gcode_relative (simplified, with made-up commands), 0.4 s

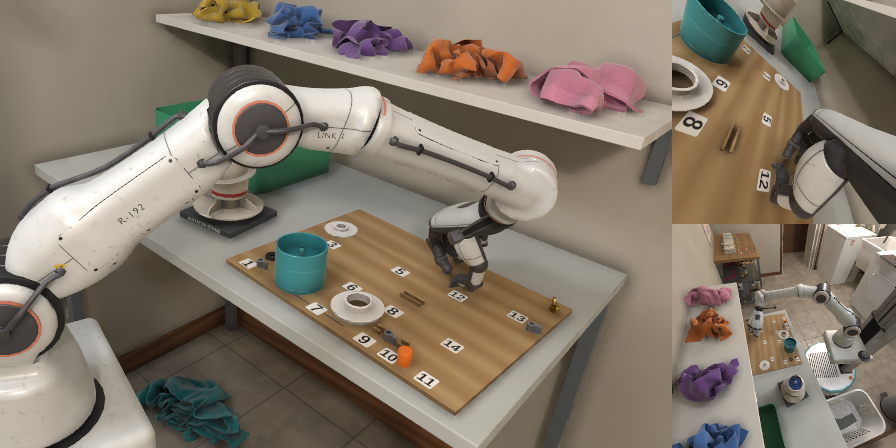R 765 -70 22, 23 0 -97, 14 99 3, 8, tips 24 46 155, 25 88 157, 9 62 106, -14 57 93, -30 55 84. Base. Camera 19 -666 572, 54 71 -44, 82 -57 8

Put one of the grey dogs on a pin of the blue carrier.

G91 G1 X-0.2 Y-0.6 Z-2.7 A0.0 B0.0 C0.0 S7.5
